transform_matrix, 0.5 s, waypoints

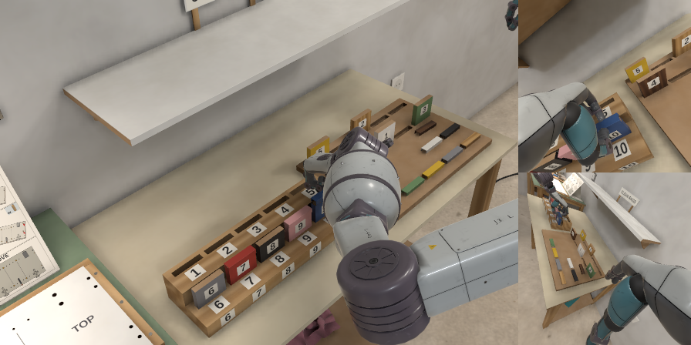R 508 -531 1081, 0 0 -100, 83 55 0, 119, tips 21 -14 152, 30 130 154, 6 130 155. L 709 217 862, 4 0 -100, -100 7 -4, 5, tips 24 -38 133, 27 -74 135, 9 -55 79. Base. Camera 98 1066 1824, 53 -55 -64, -75 -66 -7
right matrix: -0.550 0.835 0.003 0.508 0.835 0.550 0.003 -0.531 0.001 0.004 -1.000 1.081; gripper: 0.119; thumb: 0.021 -0.014 0.152; index: 0.030 0.130 0.154; middle: 0.006 0.130 0.155
left matrix: -0.067 -0.997 0.038 0.709 -0.998 0.067 0.002 0.217 -0.005 -0.038 -0.999 0.862; gripper: 0.005; thumb: 0.024 -0.038 0.133; index: 0.027 -0.074 0.135; middle: 0.009 -0.055 0.079
base: 0.000 0.000 0.000

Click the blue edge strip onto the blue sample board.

right matrix: -0.542 0.840 0.002 0.507 0.840 0.542 0.002 -0.531 0.000 0.002 -1.000 1.080
left matrix: -0.067 -0.997 0.036 0.709 -0.998 0.067 -0.006 0.217 0.003 -0.036 -0.999 0.851; gripper: 0.000; thumb: 0.025 -0.043 0.132; index: 0.028 -0.068 0.133; middle: 0.009 -0.056 0.078
base: 0.001 0.001 0.001
